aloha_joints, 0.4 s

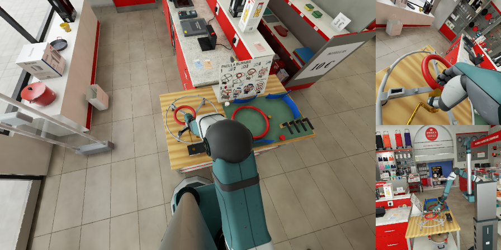R joints -91 52 105 -14 2, 33 579 136, -2 0 -100, 0 100 0, 38, tips 15 21 124, 21 73 125, 4 76 125. Torso joints 843. Base. Head 77 66. Camera -44 232 921, 9 40 -91, 98 -22 0
[-1.592, 0.909, 1.825, -0.239, 0.026, 0.40, 0.015, 0.021, 0.124, 0.021, 0.073, 0.125, 0.004, 0.076, 0.125, 0.843, 0.000, 0.000, 0.000, 1.349, 1.149]

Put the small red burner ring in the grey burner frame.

[-1.524, 0.962, 1.838, -0.358, 0.036, 0.25, 0.019, 0.057, 0.111, 0.021, 0.049, 0.118, 0.005, 0.061, 0.121, 0.843, 0.000, 0.000, 0.000, 1.349, 1.149]
